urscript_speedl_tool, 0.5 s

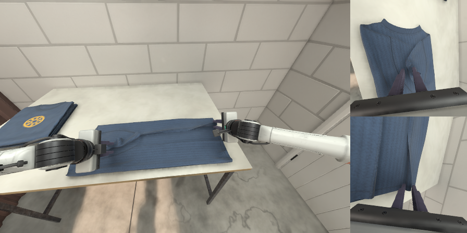R 225 458 458, -7 64 76, -6 -77 64, 22. L -292 451 300, -7 80 59, -8 -59 80, 26. Base. Head 7 41. Camera 491, 0 66 75, 100 0 0

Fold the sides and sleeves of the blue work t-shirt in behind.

speedl(in_tool([-0.021, 0.006, -0.086, 0.50, 0.02, -0.14]), a=5) # right
rq_move(196) # right
speedl(in_tool([-0.028, 0.012, -0.080, 0.49, 0.02, -0.05]), a=5) # left
rq_move(194) # left
set_base([0.000, 0.000, 0.000])
set_head([0.00, 0.00])
